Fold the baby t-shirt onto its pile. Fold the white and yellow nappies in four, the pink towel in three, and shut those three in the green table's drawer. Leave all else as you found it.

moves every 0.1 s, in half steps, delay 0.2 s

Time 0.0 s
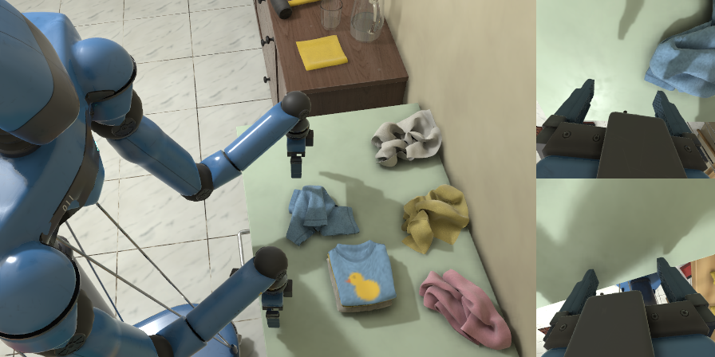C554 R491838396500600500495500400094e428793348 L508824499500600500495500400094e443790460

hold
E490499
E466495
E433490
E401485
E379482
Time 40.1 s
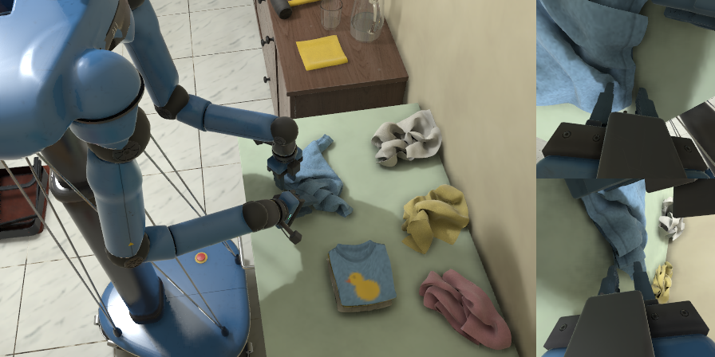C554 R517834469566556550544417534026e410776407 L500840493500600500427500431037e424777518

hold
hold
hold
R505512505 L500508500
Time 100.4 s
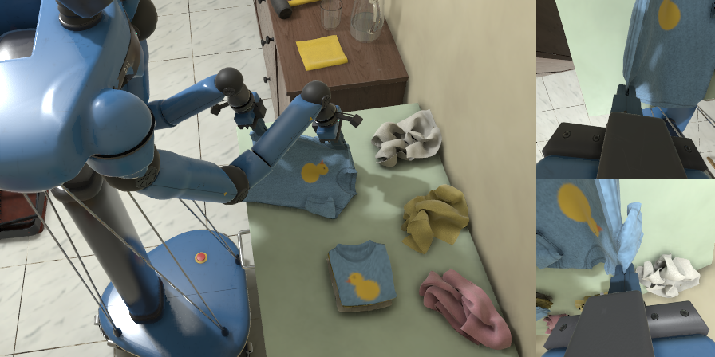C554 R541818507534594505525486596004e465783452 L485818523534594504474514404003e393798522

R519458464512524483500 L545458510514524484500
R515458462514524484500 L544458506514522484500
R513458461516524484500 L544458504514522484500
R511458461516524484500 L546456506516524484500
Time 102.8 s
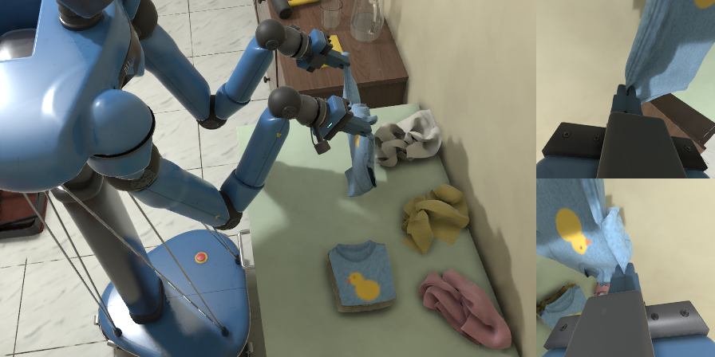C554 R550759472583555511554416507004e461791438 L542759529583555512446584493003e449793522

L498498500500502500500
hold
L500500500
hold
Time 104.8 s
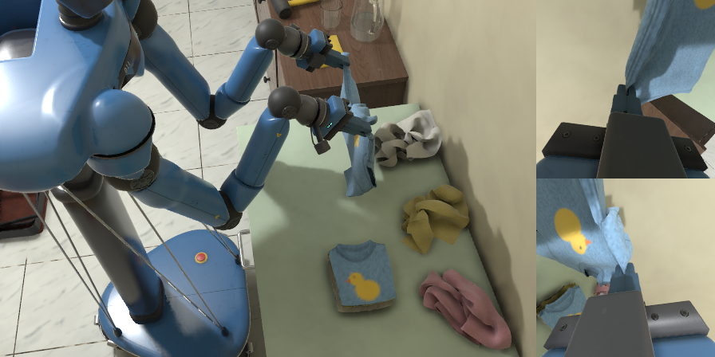C554 R550759472583555511554416507004e461791438 L542759529583555511446584493003e449793522

R454526494499500504500 L454526494499500504500
R442532493499500506500 L442532493499500506500
R440532492499500506500 L440534492499500508500
R446534493499502506500 L446534493499500508500
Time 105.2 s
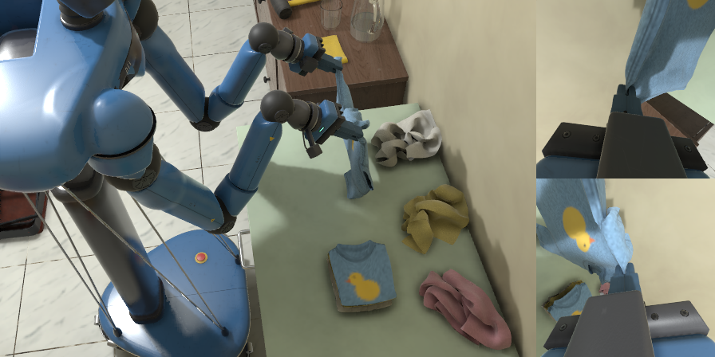C554 R541764471581557511556418508004e454794435 L534764528582557511444582493003e441796522

R452536494499502506500 L452536494499500506500
R456536494501500508500 L456536494499500506500
R456536494 L462534495499500506500
R457538492499500506500 L478522495
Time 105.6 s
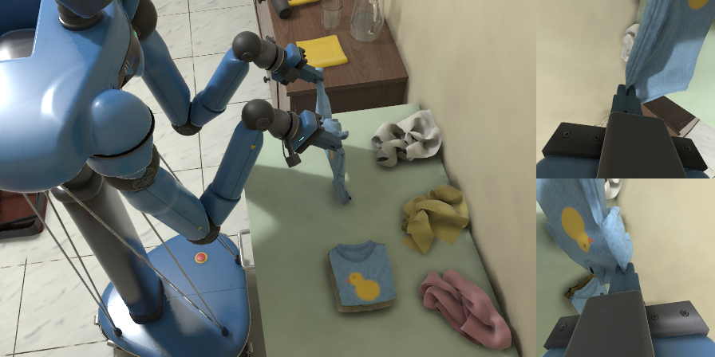C554 R530772470579561510560421508004e445797430 L523772527579561510440579492003e428799522

R458538495499500508500
R474524497
hold
hold
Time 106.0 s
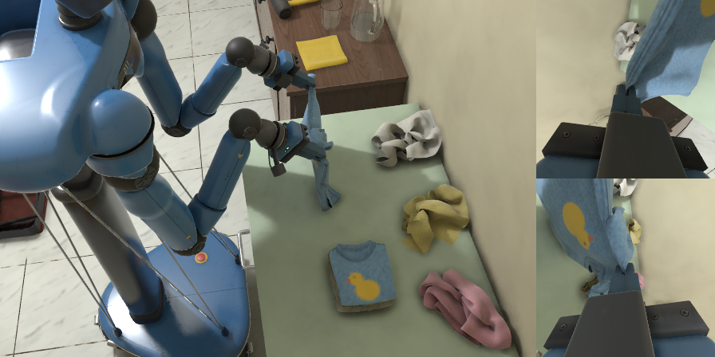C554 R522779468576564510563423508004e437799425 L520775526578562510439578492003e424800522

hold
hold
hold
hold
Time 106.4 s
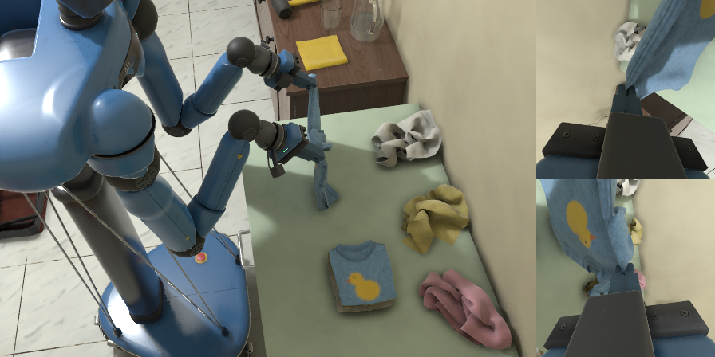C554 R522779469576564510564423508004e438799425 L520775526578562510438578492003e424800522

hold
hold
hold
hold
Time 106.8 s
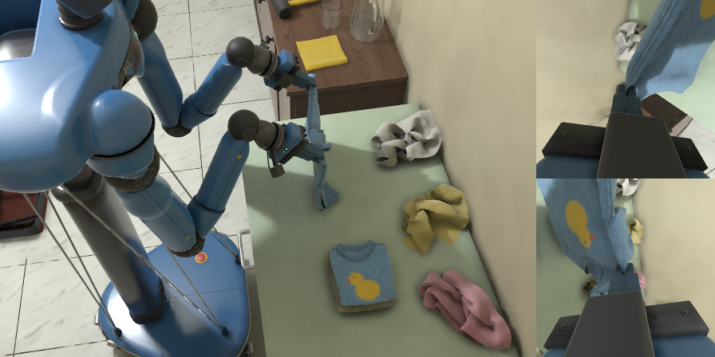C554 R522779468576564510564423508004e438799425 L520775526578562510438578492003e424800522

hold
L498500500
hold
hold
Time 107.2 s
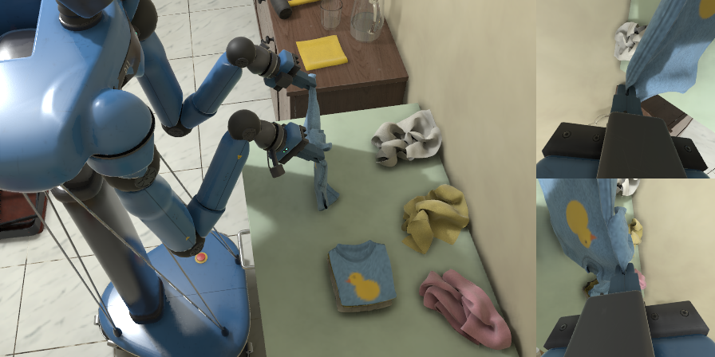C554 R522779468576564510564423508004e438799425 L520775526578562510438578492003e424800522

hold
hold
hold
hold
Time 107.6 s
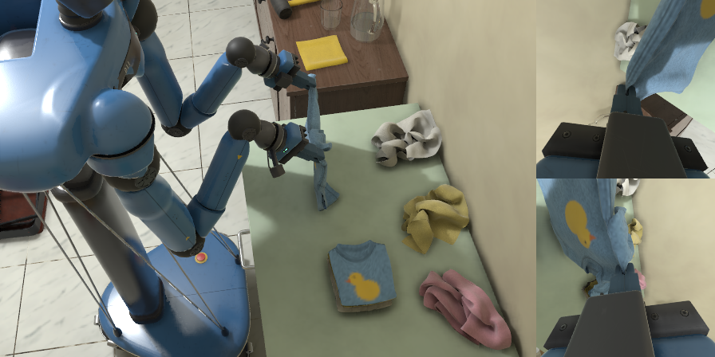C554 R522779468576564510564423508004e438799425 L520775526578562510438578492003e424800522

hold
hold
hold
hold
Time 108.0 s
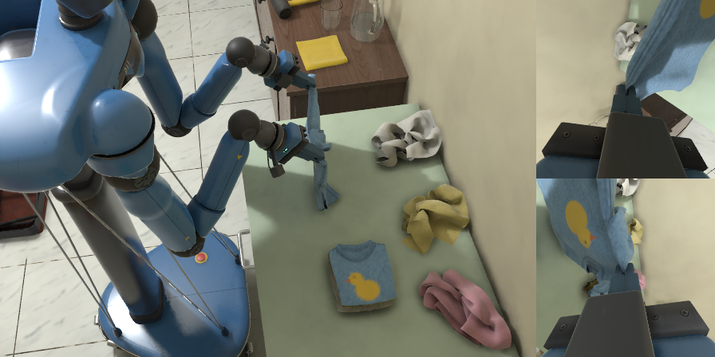C554 R522779468576564510564423508004e438799425 L520775526578562510438578492003e424800522

hold
hold
hold
hold
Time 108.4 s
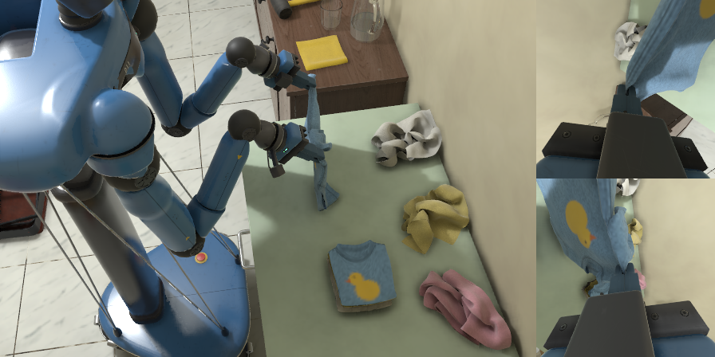C554 R522779468576564510564423508004e438799425 L520775526578562510438578492003e424800522

hold
hold
hold
hold
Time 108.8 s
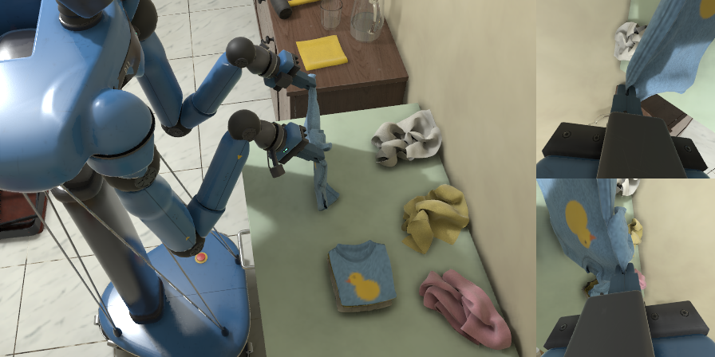C554 R522779468576564510564423508004e438799425 L520775526578562510438578492003e424800522

hold
hold
hold
hold
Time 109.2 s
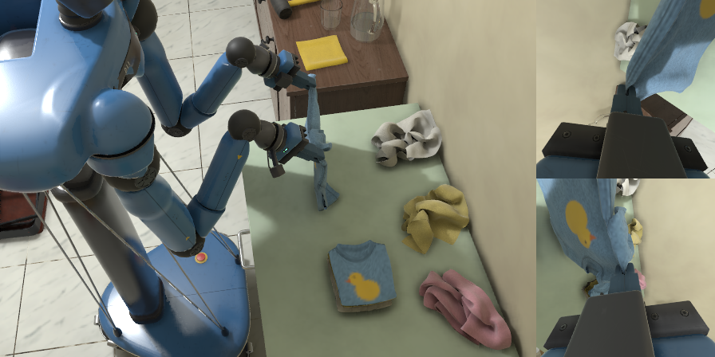C554 R522779468576564510564423508004e438799425 L520775526578562510438578492003e424800522

hold
hold
R494512499499500506500 L490518499501500510500
R486526498496500512500 L480538499499500522500
R482534498496500516500 L476548499497500526500
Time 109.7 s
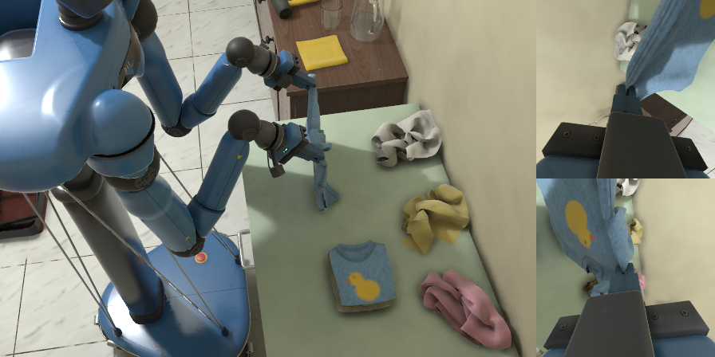C554 R522779468576565510564424508004e437799425 L520775526577563510438578492003e424800522

R482536498498500518500 L472550496497500524500
R480538497497502520500 L466552496497500520500
R474542495497502520500 L458550495498500518500
R470544496498500518500 L454550494498500516500
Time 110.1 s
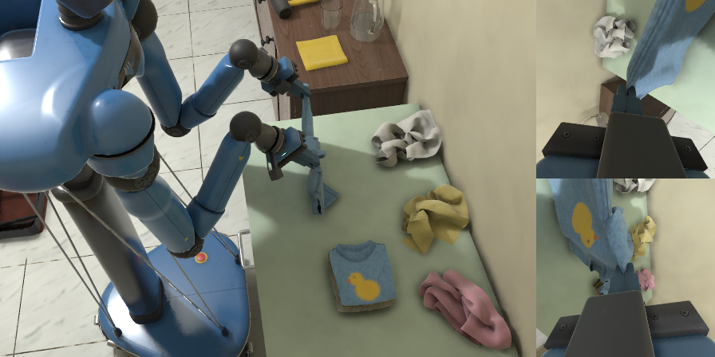C554 R519786468569572509571431510004e437800424 L515784526566574509426567491003e423800522

R468546496498500518500 L452550494498500512500
R464548495498500516500 L452550494498500512500
R460550495498500512500 L452550494499500510500
R457552492501500510500 L454552494499500510500
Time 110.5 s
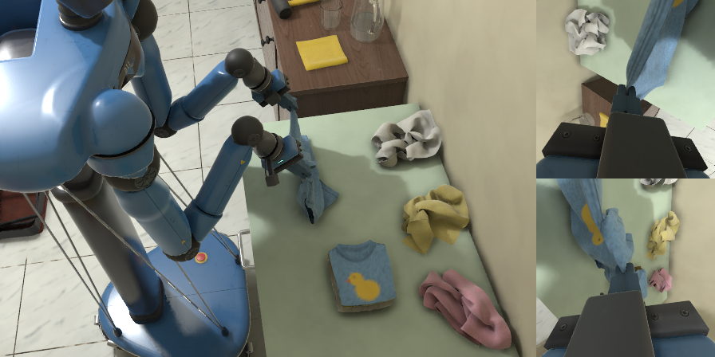C554 R513796467558581507580442511004e434800422 L505796525557582508419558489003e412801522

R453554492501500510500 L454552494499500510500
R452552494499500508500 L454552494499500510500
R452552494499500508500 L454552494499500508500
R454552494499500510500 L456552494497500508500
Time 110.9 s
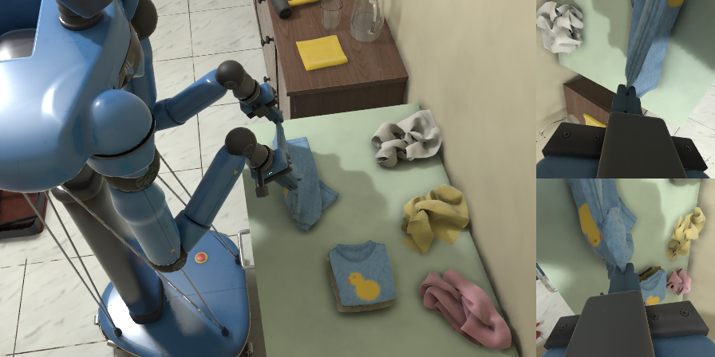C554 R502809466551586506585449511004e424800412 L494809523550586507415551489003e394798523

R457552492499500510500 L456552494497500510500
R457552492499500510500 L456552494499500510500
R456552494499500510500 L457550492499500510500
R456548494499500510500 L457548492499500508500
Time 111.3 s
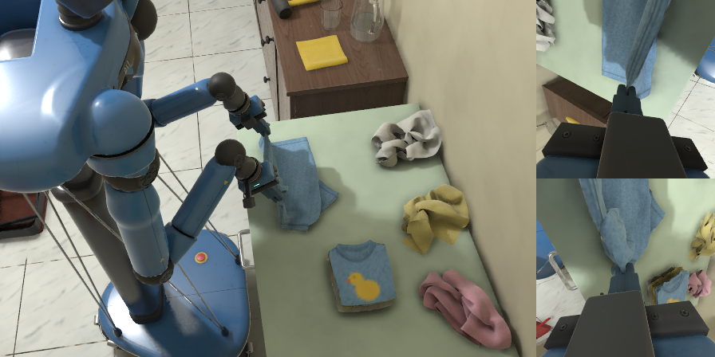C554 R492820464545589505588455512004e418799404 L484820522545589506411545488003e382795524

R458546495499500508500 L458546495499502508500
R464540495499500508500 L464542497499500508500
R472534494 L470534496499500506500
R484520498501500504500 L484518498499500504500
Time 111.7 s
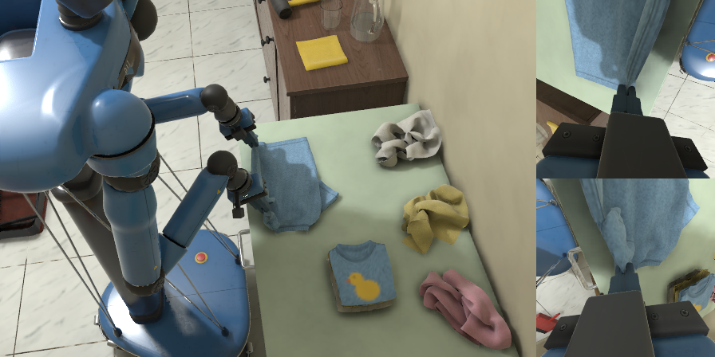C554 R483831463539592504591460512004e415798398 L475831521539592505409539488003e374791526

R494506499 L494506499
hold
hold
hold
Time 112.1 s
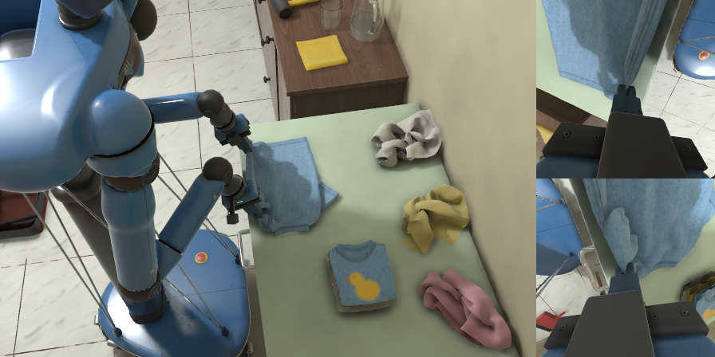C554 R480835463537593505592462512004e414798396 L472835520537593505408537488003e372790527

hold
R520502505496500512500 L508504501498500512500
R541502507495500524500 L514510502497500524500
R548504506496500528500 L518514502496500528500
R542504505496500528500 L516516502496500528500
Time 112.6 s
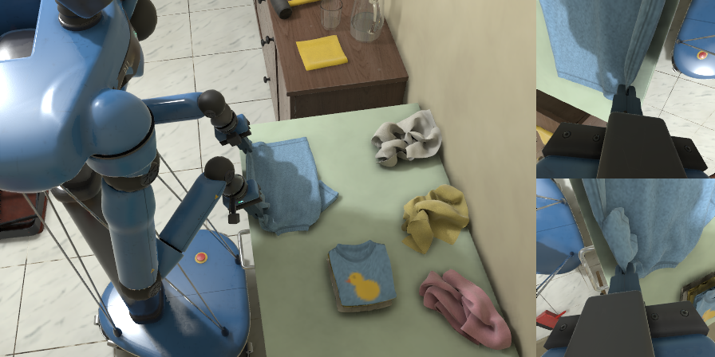C554 R483835463532595504594468512004e417799403 L473835520532595504406532488003e378793525

R528510504497500524500 L508516501497500526500
R512514502497500520500 L504514501497500520500
R504516501498500514500 L502512500498500514500
R506516501499500510510 L502510500499500510510
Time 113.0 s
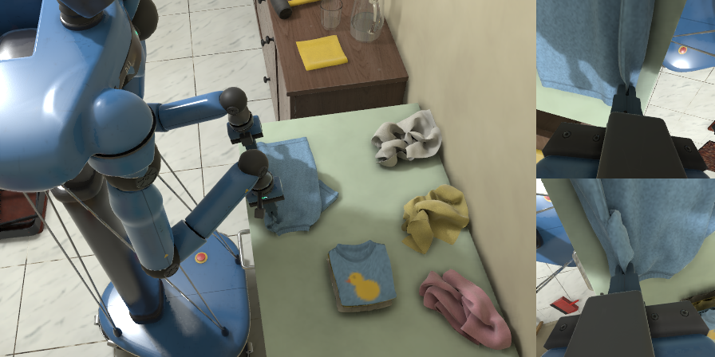C554 R491836464515599502598485513004e424800412 L476839521514599502402515487003e389797523

R506510501499500504503 L504506501499500506504
R506504501500500502511 L506502501500500502512
R506502501 L506500501
R506500501500500500512 L504500501500500500513
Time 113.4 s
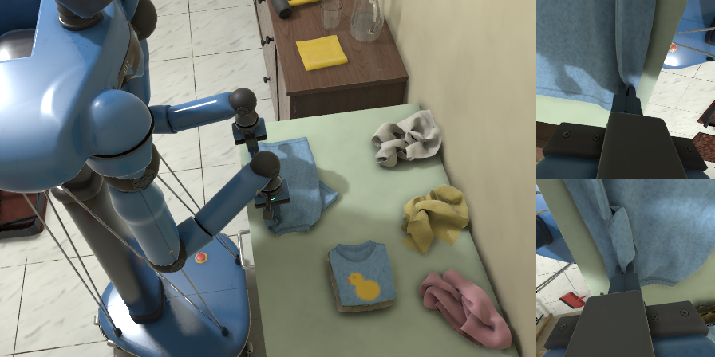C554 R492840465507600501599493513009e428801416 L477841521506600501401507487013e395799522

R506498501 L504500501
R506498501500500500506 L506500501500500500512
R506500501 L508500501
R510500501 L510498501
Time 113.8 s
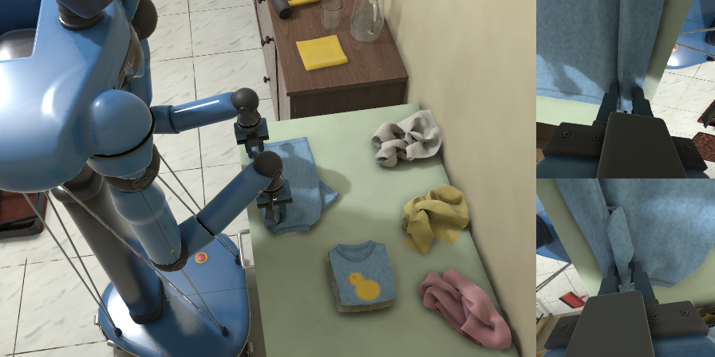C554 R493840465507600501599493513026e428801416 L477841521506600501401506487026e396799522

R516498502 L514498502
R520498503500500500503 L520500503500500500503
R526500503 L526500503
R534498504 L530498504
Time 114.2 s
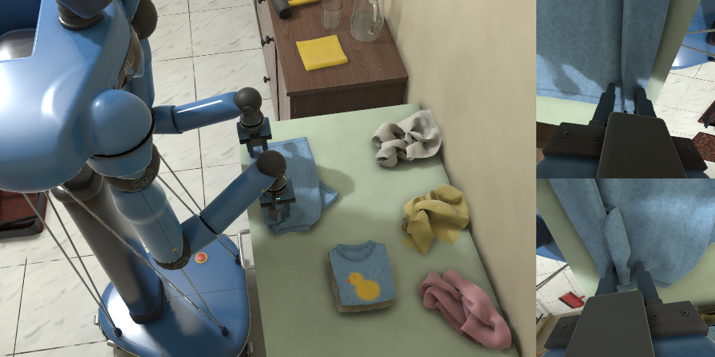C554 R496840465506600501599494513035e431800418 L480841521506600501401506487035e399799522

R538498505 L532498504
R540492503500500498500 L533492506500500498503
R545472494501500490500 L534472517501500490500
R551450482503500480504 L535450525502500482500
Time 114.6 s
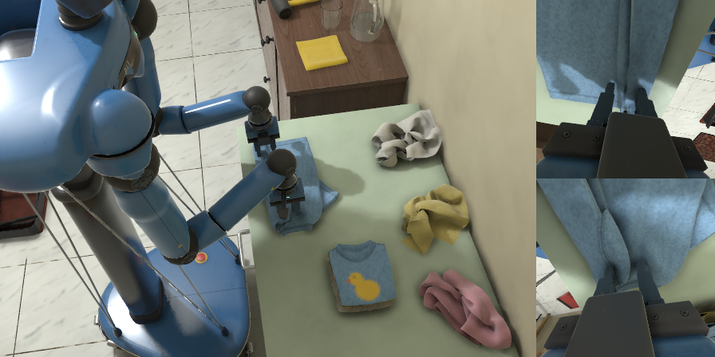C554 R502839466506600501599494513035e435800421 L486841522506600501401506487035e405800522

R552434474503500474500 L534434531503500474500
R548432472503500474500 L530430532505500474500
R531456482500500484500 L517456522504500484500
hold
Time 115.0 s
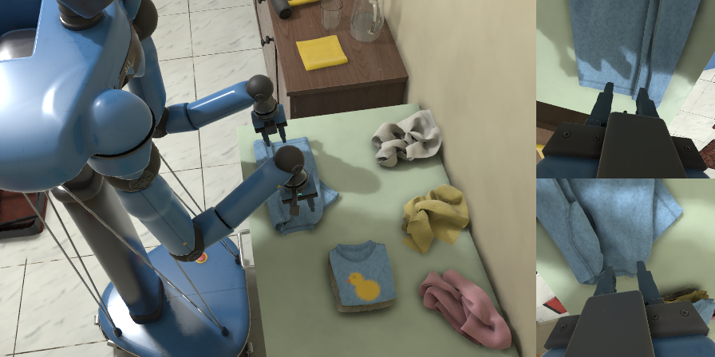C554 R513830463519598503597481513039e438800422 L494831527518598502403519487038e408800522

R502498500 L500500500
hold
hold
hold
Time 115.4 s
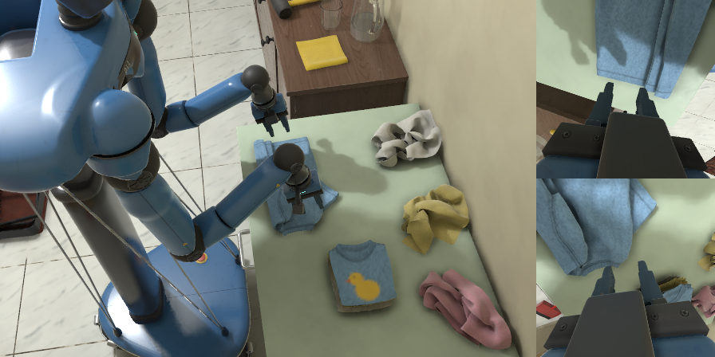C554 R517824460525597503596474513039e439799422 L496825530525597504404526488038e408800521

hold
R519508523499500506500 L520510505499500506500
R539518543498500512500 L537518507498500512500
R551524555498500516500 L549522510496500516500
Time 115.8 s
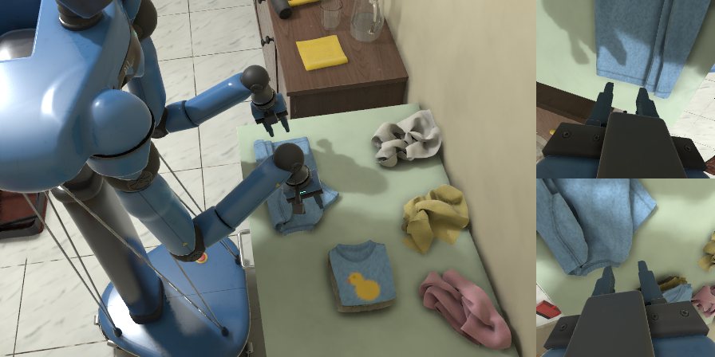C554 R517824460526597503596474513039e439799422 L496825530525597504404525488038e408800521

R553526557498500518500 L551526511496500518500
R550526553498500518500 L547528508498500518500
R542530548500500516500 L541530507498500516500
R533542541500500516500 L536536505498500516500
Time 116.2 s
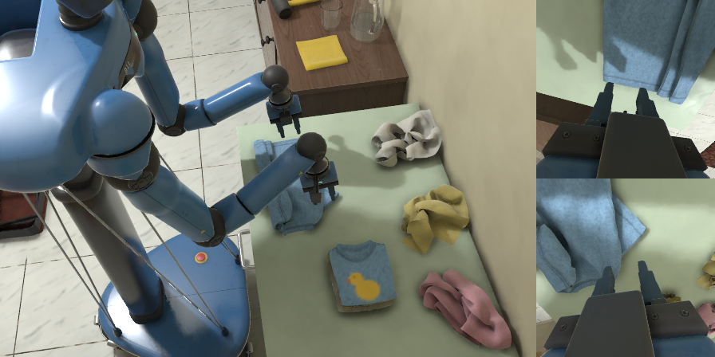C554 R527829471514599501598486513039e453795431 L506830532514599502402514487038e423800523

R524550529498500516500 L528540504498500516500
R514534516499500510500 L516526502499500510500
hold
hold
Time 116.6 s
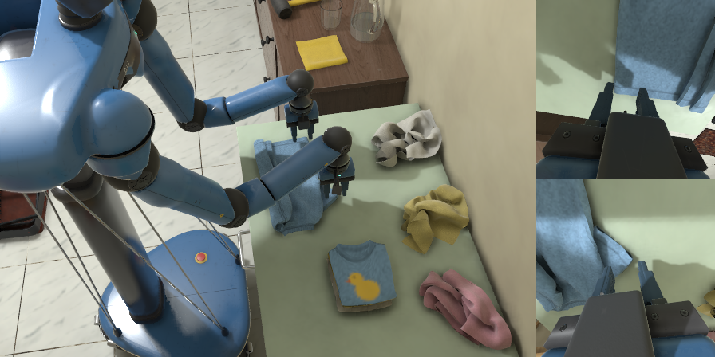C554 R535839481500600499599500513039e468787440 L514839533500600500401500487038e437797524

hold
hold
hold
R498514504 L502516500
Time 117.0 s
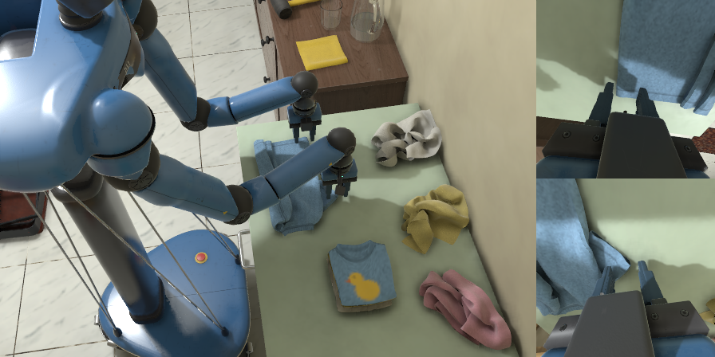C554 R535839481500600499599500513039e468787440 L514839533500600500401500487038e437797524

R496526503 L502526500
R496522501 L500520500
R498510500 L498510500
R498504500
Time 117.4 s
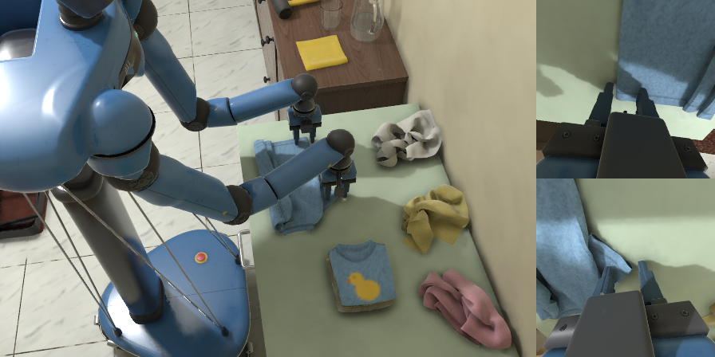C554 R535843481500600499599500513039e467787440 L515843533500600500401500487038e436798524

R498504500500500500497 L500504500500500500497
L500504500
R498504500500500500491 L498502500500500500491
L496502499
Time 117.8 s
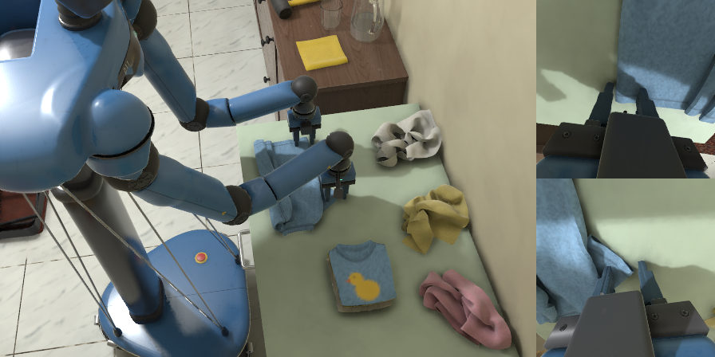C554 R535843481500600499599500513039e467787440 L514844533500600500401500487038e436798524

R498504500500500500483 L494502499500500500490
L492504499500500500490
R502504500500500500490 L494504499500500500492
L492502499
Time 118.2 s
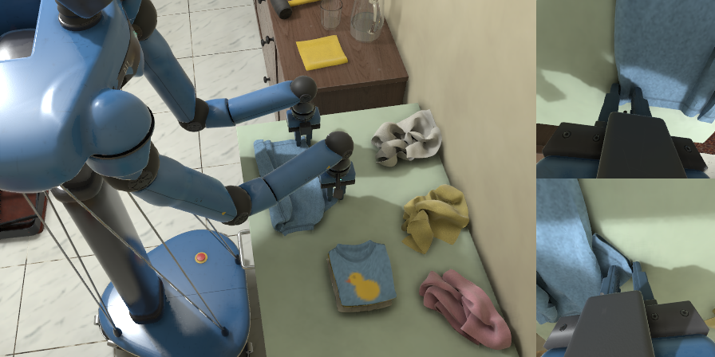C554 R535843481500600500599500513022e467788440 L513844533500600500401500487019e435798524

R500504500500500500495 L492504499500500500496
L492504499
R500504500500500500495 L492504499500500500495
L492504499
